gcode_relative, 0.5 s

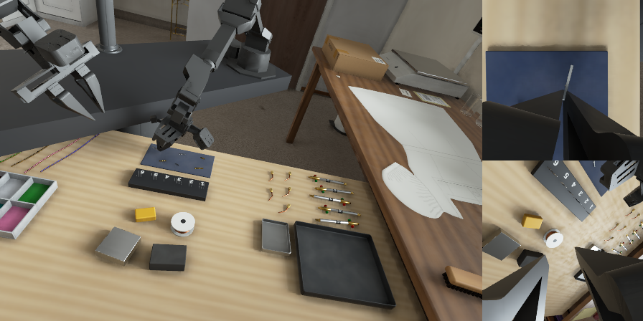R 322 -234 234, 37 46 -81, -30 88 36, 22. L 251 -44 23, -26 -19 -95, -51 86 -4, 2. Camera 820 -384 558, -49 61 -63, 65 73 21

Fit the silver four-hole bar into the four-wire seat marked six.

T1 G91 G1 X-5.4 Y48.3 Z-18.7 A-13.2 B-6.8 C30.7 S22.4
T2 G91 G1 X18.0 Y2.1 Z35.8 A-25.0 B5.5 C-9.7 S0.0
